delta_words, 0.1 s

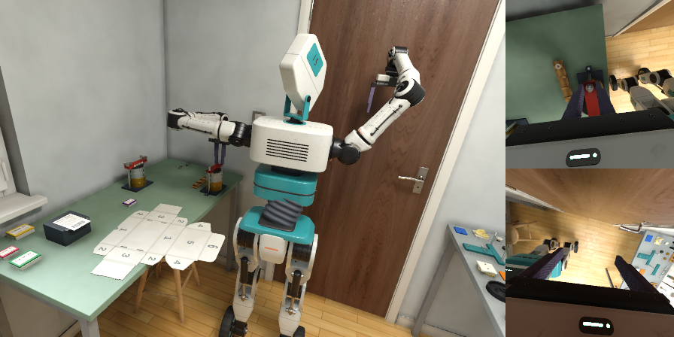R 645 209 1364, 0 100 0, 96 0 -27, 128. L -143 611 1568, 0 100 -1, 93 0 -36, 29. Base. Camera 1566, 3 38 93, 100 -9 0

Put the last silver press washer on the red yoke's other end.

L up 7 open 5 B500500500
